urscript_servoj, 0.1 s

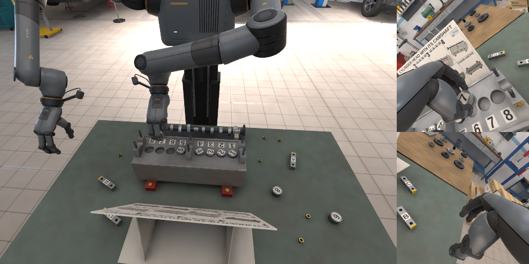R joints 84 99 -126 100 -123 13 -121, 474 -459 185, 1 1 -100, 99 -17 1, 61, tips 16 8 124, 27 85 125, 6 85 125, -13 40 66. L joints 82 18 -89 98 -136 86 -71, 419 -114 210, 0 2 -100, -100 -8 0, 28, tips 17 -24 123, 25 -69 125, 6 -68 125, -14 -43 56. Torso joints 831. Base. Camera 917 85 704, -72 -8 -69, -9 100 -2
servoj([1.4742, 1.7295, -2.1962, 1.7437, -2.1539, 0.2283, -2.1134]) # right
rq_move(94) # right
set_thumb([0.016, 0.008, 0.124]) # right
set_index([0.027, 0.085, 0.125]) # right
set_middle([0.006, 0.085, 0.125]) # right
set_ring([-0.013, 0.040, 0.066]) # right
servoj([1.4259, 0.3093, -1.5616, 1.7151, -2.3806, 1.4948, -1.2455]) # left
rq_move(181) # left
set_thumb([0.017, -0.024, 0.123]) # left
set_index([0.025, -0.069, 0.125]) # left
set_middle([0.006, -0.068, 0.125]) # left
set_ring([-0.014, -0.043, 0.056]) # left
set_torso([0.831])
set_base([0.000, 0.000, 0.0000])

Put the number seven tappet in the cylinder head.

servoj([1.4710, 1.7288, -2.1931, 1.7453, -2.1610, 0.2295, -2.1058]) # right
servoj([1.3765, 0.2667, -1.6177, 1.6414, -2.4560, 1.3942, -1.2799]) # left
rq_move(220) # left
set_thumb([0.018, -0.034, 0.121]) # left
set_index([0.025, -0.064, 0.124]) # left
set_middle([0.006, -0.063, 0.123]) # left
set_ring([-0.013, -0.042, 0.057]) # left
set_torso([0.832])
set_base([0.000, 0.000, 0.0003])
